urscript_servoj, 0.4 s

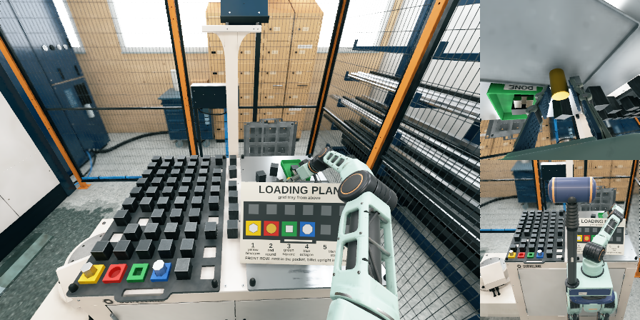R joints 34 75 33 43 -1 47 -62, 796 -182 58, 48 31 -82, -53 84 0, 41. Torso joints 448. Base. Camera 9 130 706, 84 -4 -54, -5 -100 0
servoj([0.5994, 1.3119, 0.5729, 0.7461, -0.0211, 0.8163, -1.0766])
rq_move(179)
set_torso([0.448])
set_base([0.000, 0.000, 0.0000])

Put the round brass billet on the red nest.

servoj([0.6004, 1.3039, 0.5719, 0.7553, -0.0206, 0.8115, -1.0711])
rq_move(208)
